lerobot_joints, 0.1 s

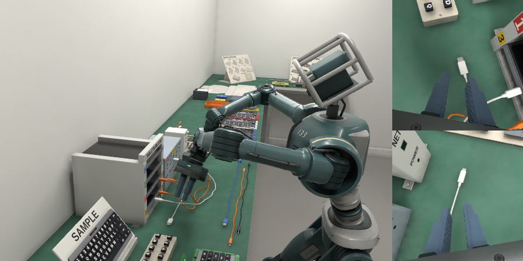R joints 108 49 -116 102 -109 88 -65, 512 -336 926, 24 -44 -86, -88 -48 0, 18. L joints 105 18 -113 93 -98 93 -44, 508 138 918, 25 45 -86, 88 -47 1, 23. Torso joints 343. Base. Camera 239 1263 1544, 19 -93 -31, -98 -21 4
{"right_j1.pos": 108.2, "right_j2.pos": 49.3, "right_j3.pos": -116.3, "right_j4.pos": 102.5, "right_j5.pos": -109.0, "right_j6.pos": 87.7, "right_j7.pos": -65.2, "right_grip.pos": 16, "left_j1.pos": 105.1, "left_j2.pos": 18.0, "left_j3.pos": -113.2, "left_j4.pos": 93.5, "left_j5.pos": -98.5, "left_j6.pos": 92.5, "left_j7.pos": -44.4, "left_grip.pos": 21, "t1.pos": 342.8, "forward.pos": 0.0, "left.pos": 0.0, "turn_left.pos": 0.0}

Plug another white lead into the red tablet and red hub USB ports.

{"right_j1.pos": 106.4, "right_j2.pos": 49.7, "right_j3.pos": -116.6, "right_j4.pos": 97.3, "right_j5.pos": -108.3, "right_j6.pos": 88.9, "right_j7.pos": -61.7, "right_grip.pos": 16, "left_j1.pos": 103.1, "left_j2.pos": 16.7, "left_j3.pos": -113.4, "left_j4.pos": 87.4, "left_j5.pos": -96.4, "left_j6.pos": 94.2, "left_j7.pos": -41.2, "left_grip.pos": 21, "t1.pos": 342.8, "forward.pos": -0.1, "left.pos": 0.0, "turn_left.pos": 0.0}
